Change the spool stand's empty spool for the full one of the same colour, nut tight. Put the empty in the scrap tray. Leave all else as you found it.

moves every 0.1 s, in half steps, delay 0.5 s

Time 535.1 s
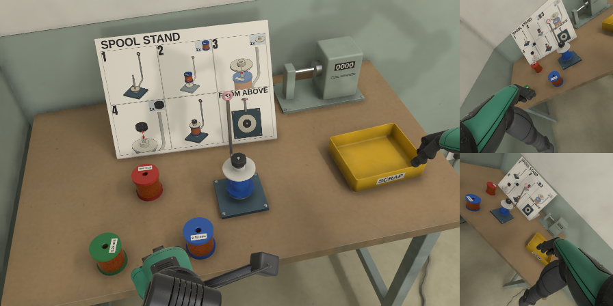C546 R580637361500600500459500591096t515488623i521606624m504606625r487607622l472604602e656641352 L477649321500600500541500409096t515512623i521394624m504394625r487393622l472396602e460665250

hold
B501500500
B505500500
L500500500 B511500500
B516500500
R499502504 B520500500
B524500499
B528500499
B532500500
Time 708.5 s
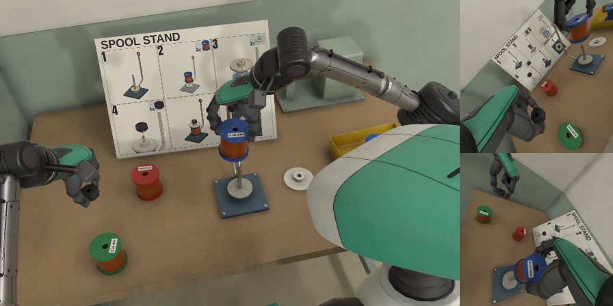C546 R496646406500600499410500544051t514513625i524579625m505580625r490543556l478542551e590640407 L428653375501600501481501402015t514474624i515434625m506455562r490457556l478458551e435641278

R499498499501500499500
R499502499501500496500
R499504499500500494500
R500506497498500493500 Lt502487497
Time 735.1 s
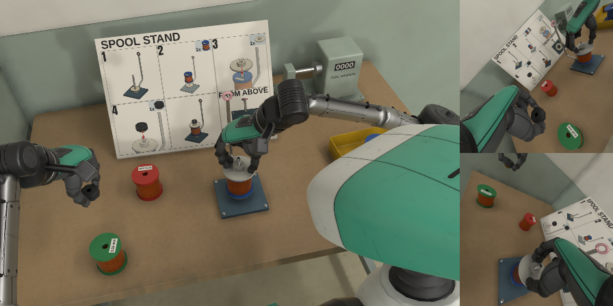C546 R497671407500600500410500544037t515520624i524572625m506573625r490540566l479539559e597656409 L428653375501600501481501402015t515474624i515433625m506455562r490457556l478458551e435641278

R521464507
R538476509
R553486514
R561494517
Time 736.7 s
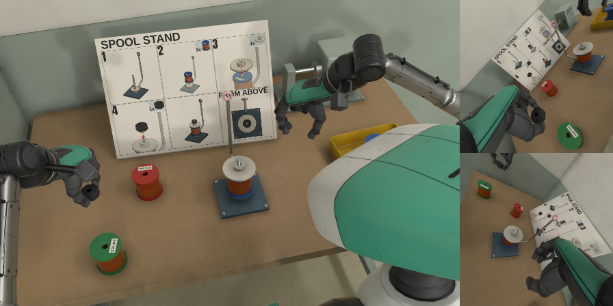C546 R531656416500600500410500544037t515521624i524573625m506573626r490540566l478539560e623653408 L428653375501600501481501402015t514474624i515433625m506455562r490457556l478458551e435641278

R537502508
R531498508
R520498505
hold
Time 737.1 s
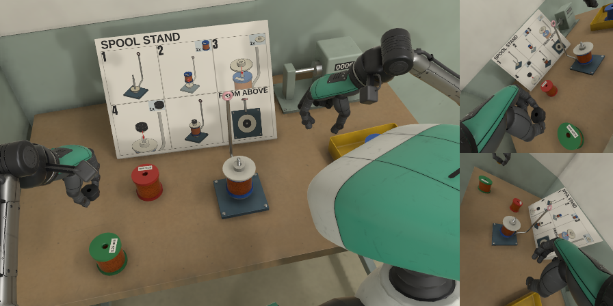C546 R543655419500600500410500544037t515521624i524573625m506573626r490540566l478539560e634655405 L428653375501600501481501402015t514474624i515433625m506455562r490457556l478458551e435641278

hold
hold
L506498503500494500500
L514498505500490500500
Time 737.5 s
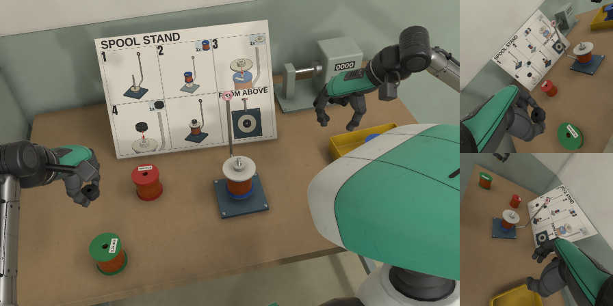C546 R550656421500600500410500544037t515521624i524573625m506573626r490540566l478539560e641655402 L428653375501600501481501402015t514474624i515433625m506455562r490457556l478458551e435641278

L519498507500486500500
L520500508500484500500
L521500509500484500500
L524500512500482500500
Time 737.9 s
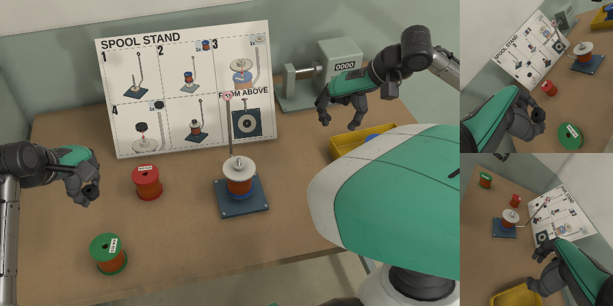C546 R551656421500600500410500544037t515521624i524573625m506573626r490540566l478539560e642655401 L428653375501600501482501402015t514474624i515433625m506455562r490457556l478458551e435641278

L524500512500480500500
L526500511500478500500
L529500511501476501500t502487497
L530498512501474501500
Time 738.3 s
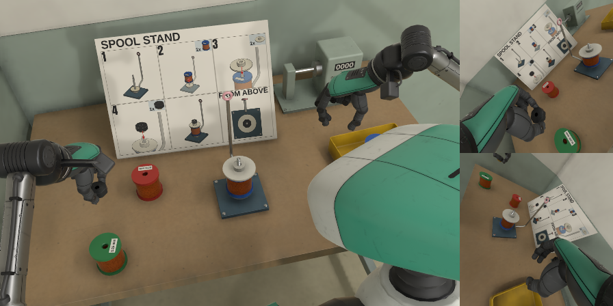C546 R551656421500600500410500544037t515521624i524573625m506573626r490540566l478539560e642655401 L432653377501600501492501400015t514474624i515433625m506455562r490457556l478458551e435641278

L531498513500474500500
L533498515500474500500
L536498515500472500500
L537500513500472500500
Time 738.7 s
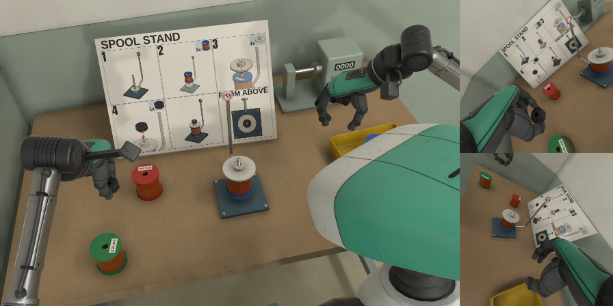C546 R551656421500600500410500544037t515521624i524573625m506573626r490540566l478539560e642655401 L437654380501600501508501400015t514474624i515433625m506455562r490457556l478458551e435640279

L540500516500470500500
L539500518500470500500e504472534
L539500518500470500500
L540500516500468500500
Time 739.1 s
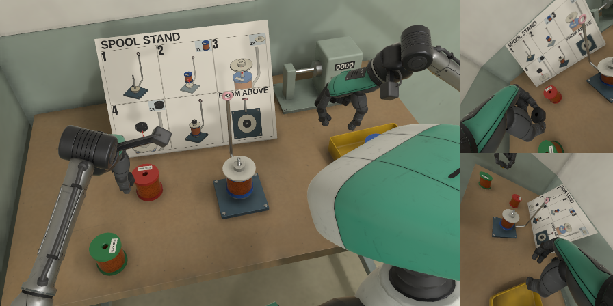C546 R551656421500600500410500544037t515521624i524573625m506573626r490540566l478539560e642655401 L444654383500600501528501404015t515474624i515433625m506455562r490457556l478458551e435638281

R501500499 L543502516500468500500
L543500516500468500500
L540498516500466500500
L540498516500466500500e519464552
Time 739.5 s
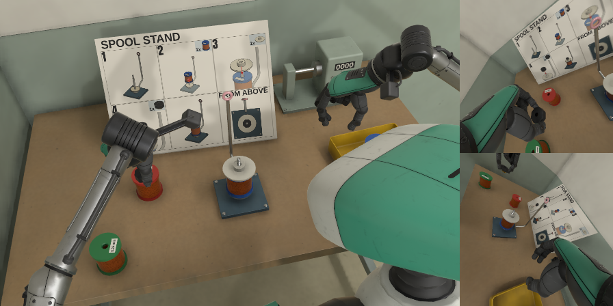C546 R551656421500600500410500544037t515521624i524573625m506573626r490540566l478539560e642655401 L452654387500600501548501412015t515474624i515433625m506455562r490457556l478458551e435634288

L541500518500468500500e525462555
L543500519500468500500
L543502519500466500500
L541500518500468500500
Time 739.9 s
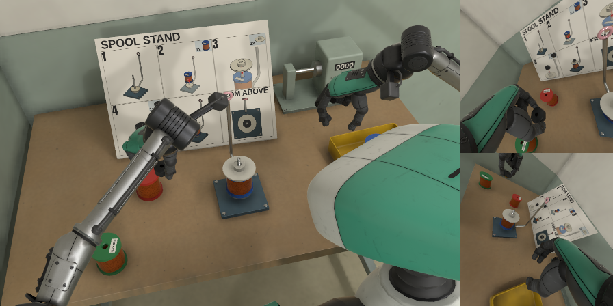C546 R551656421500600500410500544037t515521624i524573625m506573626r490540566l478539560e642655401 L461654390500600502568501427015t515474624i515433625m506455562r490457556l478458551e437628297

L540500516499468499500
L539500515499468499500e541468547
Re504496498 L536502515500468500500e546462541
L536500515500470500500e545468540
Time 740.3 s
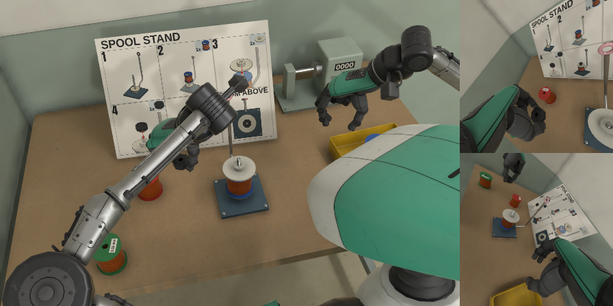C546 R551656421500600500410500544037t515521624i524573625m506573626r490540566l478539560e642655401 L470654394499600502584501446015t515474624i515433625m506455562r490457556l478458551e442620309

L536502515500470500500e546472539
L536504515500472500500e550472537
L534504516500472500500e553472534
R500498500 L533502518500472500500e553474531
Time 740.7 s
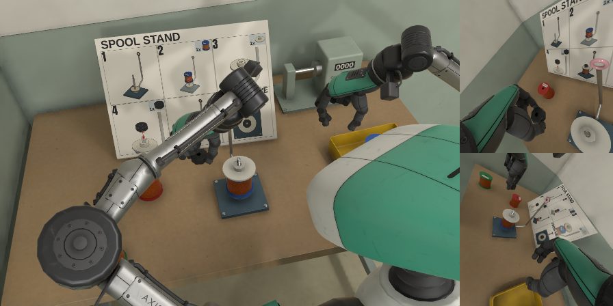C546 R551656421500600500410500544037t515521624i524573625m506573626r490540566l478539560e642656401 L479654398500600501595501468015t515474624i515433625m506455562r490457556l478458551e449615321

L530502515500474500500e549482530
L530502512500476500500e547486526
L527502512500476500500e547486523
L526502514500478500500e542492523
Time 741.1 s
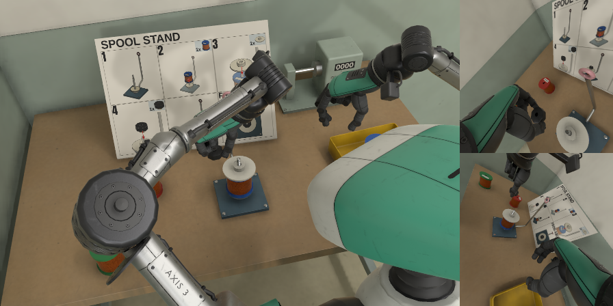C546 R551656421500600500410500544037t515521624i524573625m506573626r490540566l478539560e642655401 L486655402499600501599501489015t515474624i515433625m506455562r490457556l478458551e459608329

L520504511500480500500
L513512507500482500500
L507516504500488500500
L504518501
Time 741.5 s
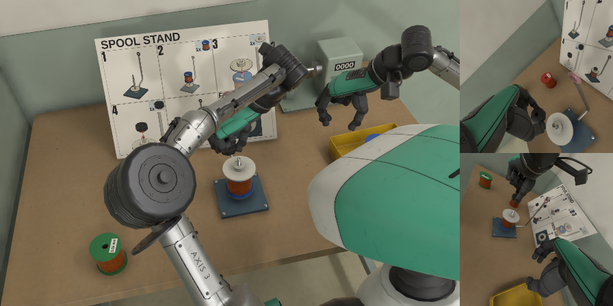C546 R551656421500600500410500544037t515521624i524573625m506573626r490540566l478539560e642655401 L493656405499600501600501509015t515474624i515433625m506455562r490457556l478458551e470604336

L503516500
L500514500
L500508500
hold
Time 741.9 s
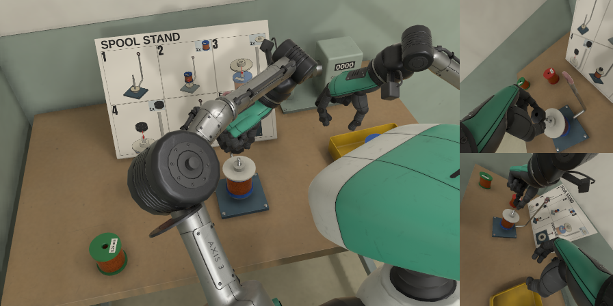C546 R551656421500600500410500544037t515521624i524573625m506573626r490540566l478539560e642655401 L497658407499600500597501524015t515474624i515433625m506455562r490457556l478458551e477604341

hold
hold
hold
hold
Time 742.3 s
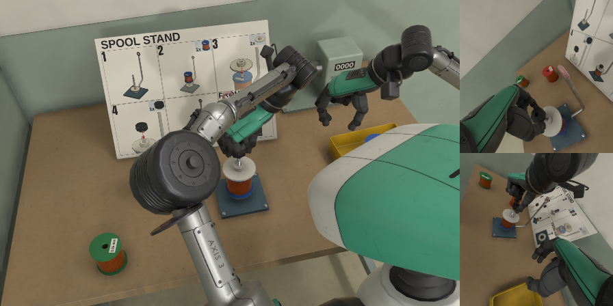C546 R551656421500600500410500544037t515521624i524573625m506573626r490540566l478539560e642655401 L497661407499600500597501524015t515474624i515433625m506455562r490457556l478458551e477605342

L500502497
L500506497
L501506499
L500506500
L500506500
L500506497
L500504497
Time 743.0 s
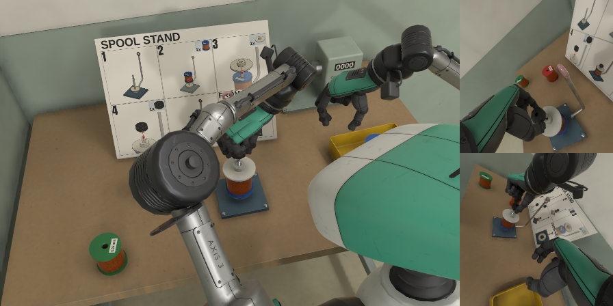C546 R551656421500600500410500544037t515521624i524573625m506573626r490540566l478539560e642655401 L497662407499600500597501524015t515474624i515433625m506455562r490457556l478458551e477605342

L499504499
L500504500
L500504500
L501504499
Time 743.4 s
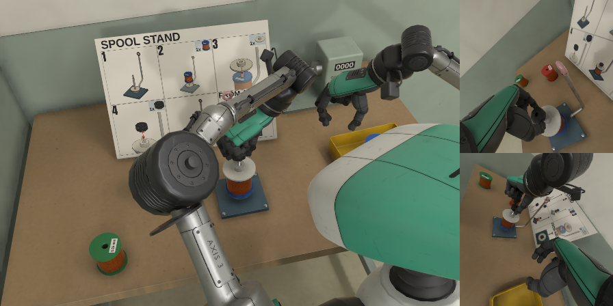C546 R551656421500600500410500544037t515521624i524573625m506573626r490540566l478539560e642655401 L497663407499600500597501524015t515474624i515433625m506455562r490457556l478458551e477606343

L500504497
L501504499
L501504499
L503504500
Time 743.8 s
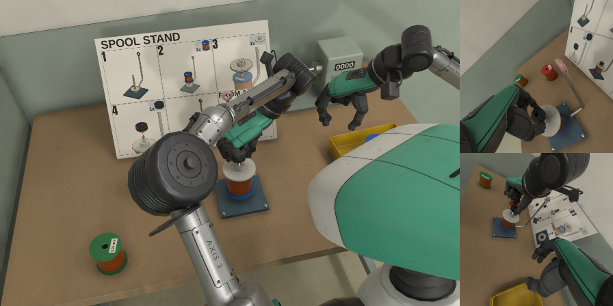C546 R551656421500600500410500544037t515521624i524573625m506573626r490540566l478539560e642655401 L497665407499600500597501524015t515474624i516433625m506455562r490457556l478458551e476606343

L500504500
L500504500
hold
L500502497
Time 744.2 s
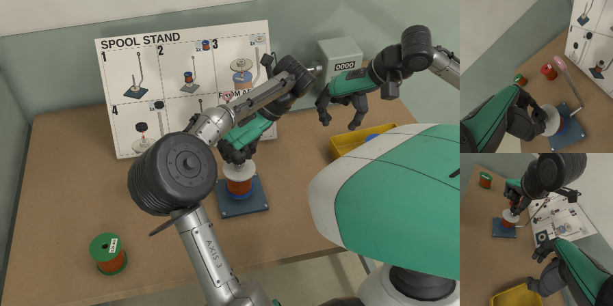C546 R551656421500600500410500544037t515521624i524573625m506573626r490540566l478539560e642655401 L497666407499600500597501524015t516474624i516433625m506455562r490457556l478458551e476607343

L500504497
L500498500t499487496
L501498499
hold
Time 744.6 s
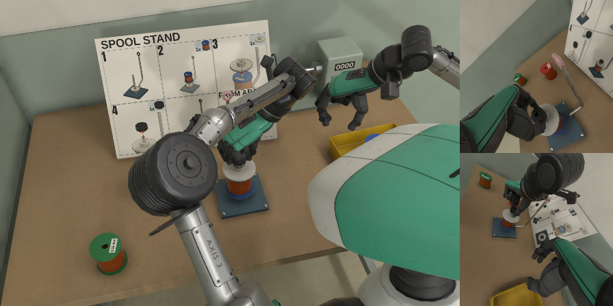C546 R551656421500600500410500544037t515521624i524573625m506573626r490540566l478539560e642655401 L497667407499600500597501524015t516474624i516433625m506455562r490457556l478458551e476607343

hold
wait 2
Lt501488497i501512497
Lt500499499i500501499m500500502r500500501l500500501
Lt500505500i500495500r500501502l500501502
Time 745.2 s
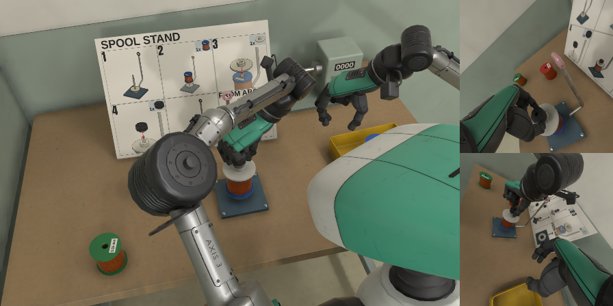C546 R551656421500600500410500544037t515521624i524573625m506573626r490540566l478539560e642655401 L497667407499600500597501524015t515474624i515433625m506455562r490457556l478458551e476607343

Lm500500503r500501503
Lt501503500i499497500l501501502
Lm500500502r500500502
Lt502500500m500501502l501500502
Lt501497500i500503500r500500501
Lt501492499i501509499r500500501
Lt500486498i502515498m500500501
Lt500485497i502515497r500500501
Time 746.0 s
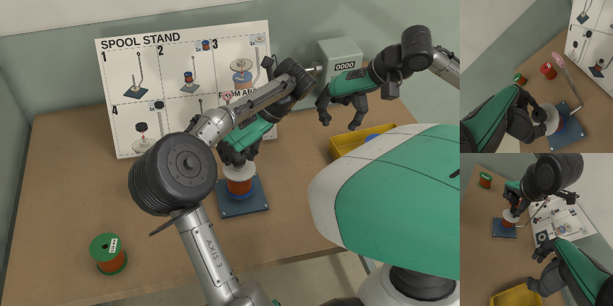C546 R551656421500600500410500544037t515521624i524573625m506573626r490540566l478539560e642655401 L497667407499600500597501524021t516478624i515429625m506455566r490458559l478460553e476607343

Lt497487497i502514497
Lt496487497i503514496m500499501l500500501
Lt495486497i504515496
Lt495485497i505515496
Lt495484497i505516496m500500501
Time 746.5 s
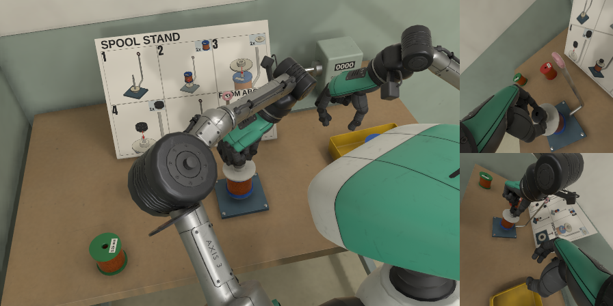C546 R551656421500600500410500544037t515521624i524573625m506573626r490540566l478539560e642655401 L497667407499600500597501524015t517474624i515432625m506456567r490458560l479460555e476607343

Lt496483497i505517496
Lt498482497i503517496
Lt500482498i500517496
Li497516496
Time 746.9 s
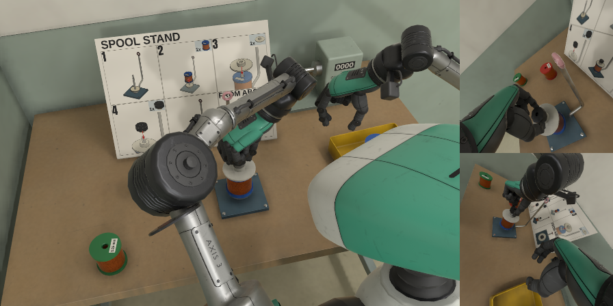C546 R551656421500600500410500544037t515521624i524573625m506573626r490540566l478539560e642655401 L497667407499600500597501524014t514473624i517433625m506456568r490458561l479460555e476607343

Lt495499500i503502500
Lt495502499i504499499
Lt497504499i502497499
Lt504507500i495494500r500501501
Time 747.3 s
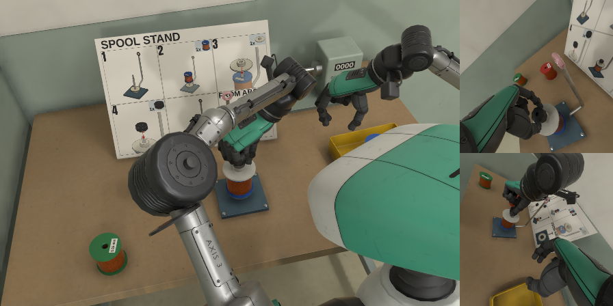C546 R551656421500600500410500544037t515521624i524573625m506573626r490540566l478539560e642655401 L497667407499600500597501524008t503469624i529437626m506456569r490458561l478460555e476607343

Lt512509500i487492500
Lt517508500i483493500
Lt515503500i487498500
Lt508496499i494505499
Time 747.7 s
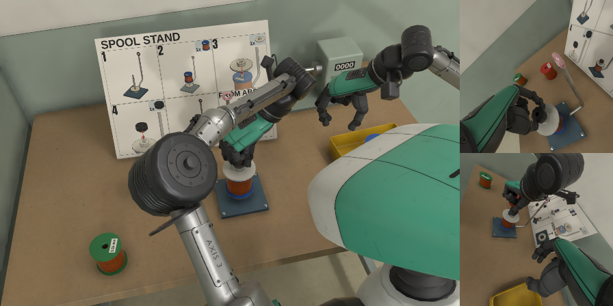C546 R551656421500600500410500544037t515521624i524573625m506573626r490540566l478539560e642655401 L497667407499600500597501524005t498467624i533438626m506456569r490458561l478460555e476607343

Lt503488498i500512498
Lt501485497i502516497
Lt498487497
Lt497487497i502515496
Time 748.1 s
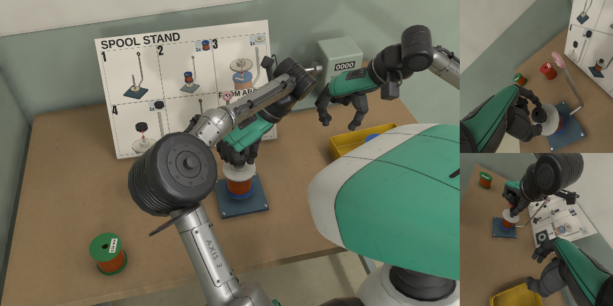C546 R551656421500600500410500544037t515521624i524573625m506573626r490540566l478539560e642655401 L497667407499600500597501524019t509476624i521430626m506456569r490459562l478460556e476607343

Lt496486497i503515496
Lt496485497i505515496
Lt495484497i506516496
Lt495483497i505517496
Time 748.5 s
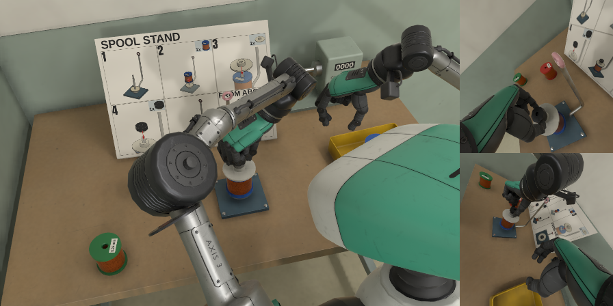C546 R551656421500600500410500544037t515521624i524573625m506573626r490540566l478539560e642655401 L497667407499600500597501524015t516474624i515432626m506456569r490459562l478460556e476607343

Lt497482497i503517495
Lt499482497i500518495
Li499517495
Lt496498500i503504499
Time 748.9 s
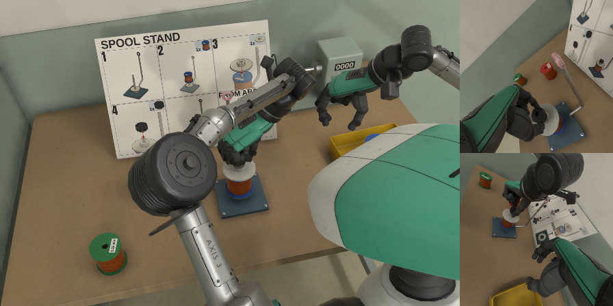C546 R551656421500600500410500544037t515521624i524573625m506573626r490540566l478539560e642655401 L497667407499600500597501524014t512473624i519433626m506456569r490459562l478460556e476607343

Lt495501500i504501499
Lt496503500i503499500
Lt501505500i498495500
Lt510509500i491492500
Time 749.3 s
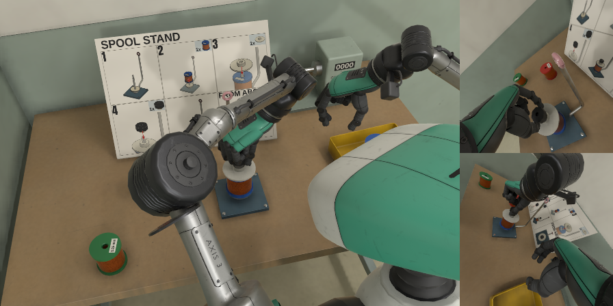C546 R551656421500600500410500544037t515521624i524573625m506573626r490540566l478539560e642655401 L497667407499600500597501524007t502468624i529437626m506456569r490459562l478460556e476607343

Lt517509500i484492500
Lt517506500i484495500
Lt510499500i490502500
Lt504491499i497509499
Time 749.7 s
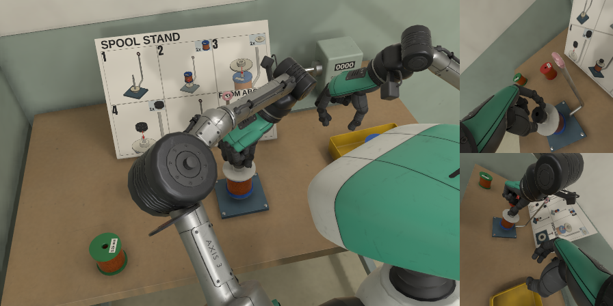C546 R551656421500600500410500544037t515521624i524573625m506573626r490540566l478539560e642655401 L497667407499600500597501524007t497469624i534438625m506456569r490459562l478460556e476607343

Lt501485497i501515497
Lt498486497i503516497
hold
Lt497486497i504515496
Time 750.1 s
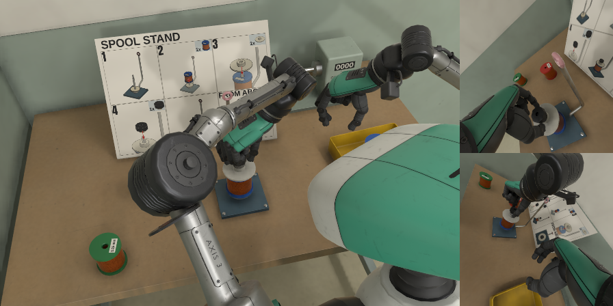C546 R551656421500600500410500544037t515521624i524573625m506573626r490540566l478539560e642655401 L497667407499600500597501524021t515478624i516429625m506456569r490459562l478460556e476607343

Lt496485497i504515496
Lt495484496i505516495
Lt495483496i504516495
Lt497482497i504517495
Lt499482498i502517496
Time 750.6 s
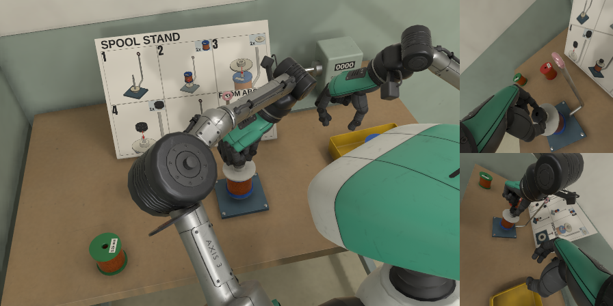C546 R551656421500600500410500544037t515521624i524573625m506573626r490540566l478539560e642655401 L497667407499600500597501524015t516474624i516432626m506456569r490459562l478460556e476607343

Lt501482498i499517496
Lt496497500i502505500
Lt496500500i503502500
Lt495502500i504500499
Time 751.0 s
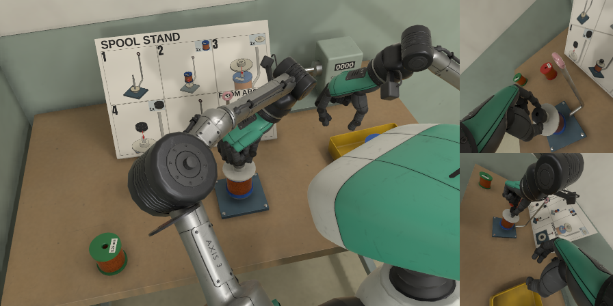C546 R551656421500600500410500544037t515521624i524573625m506573626r490540566l478539560e642655401 L497667407499600500597501524013t508472624i523434626m506456569r490459562l478460556e476607343

Lt499504500i501498499
Lt506507500i494493500
Lt514509500i486491500
Lt518507500i483493500
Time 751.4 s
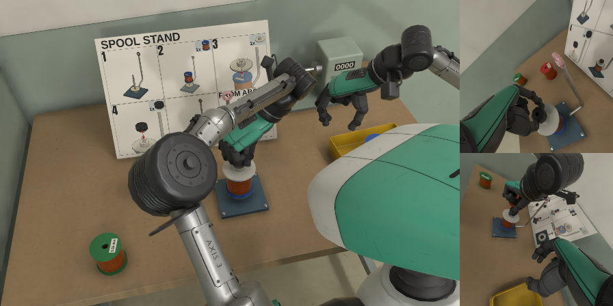C546 R551656421500600500410500544037t515521624i524573625m506573626r490540566l478539560e642655401 L497667407499600500597501524006t500467624i530437626m506456569r490459562l478460556e476607343

Lt513502499i488499499
Lt507494499i495507499
Lt502487498i500514498
Lt501485497i502516497
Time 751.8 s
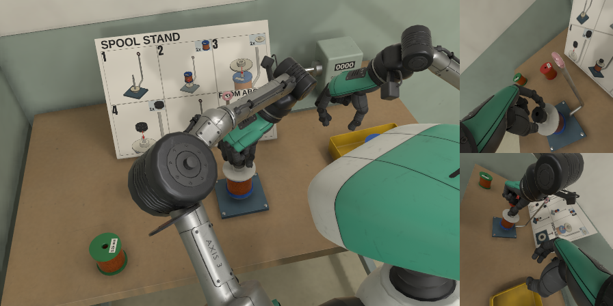C546 R551656421500600500410500544037t515521624i524573625m506573626r490540566l478539560e642655401 L497667407499600500597501524011t499471624i531435625m506456569r490459562l478460556e476607343

Lt497487497
Li503515496
Lt496486497i504515496
Lt495485497i505515496
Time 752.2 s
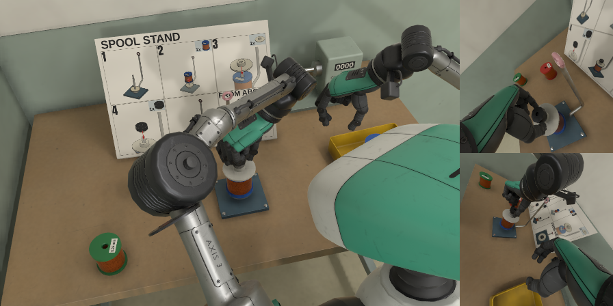C546 R551656421500600500410500544037t515521624i524573625m506573626r490540566l478539560e642655401 L497667407499600500597501524018t516475624i515430625m506456569r490459562l478460556e476607343

Lt495484497i505516496
Lt496483497i505517496
Lt498482497i503518496
Lt500482497
